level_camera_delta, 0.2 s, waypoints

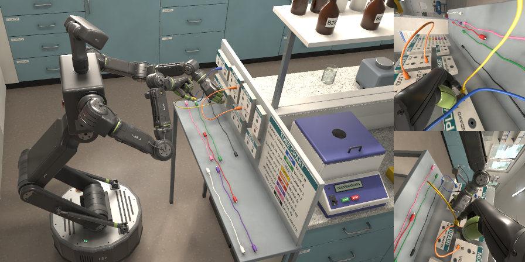R 61 1153 1557, 78 60 -15, 18 1 98, 1, tips 16 35 124, 16 59 125, 7 45 63, -10 43 56, -22 42 50. L 211 1257 1688, 74 65 19, -24 -1 97, 0, tips 18 -37 124, 17 -59 126, 7 -45 63, -10 -43 56, -22 -42 51. Base. Camera 1373, 5 66 75, 100 -7 0

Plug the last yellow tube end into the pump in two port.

R501500500500500500499t501512496i501487495m500499500r500499500l501500500 L505501505500499500500t501467483i505534481m500500500r500500500l500500500 B500500500
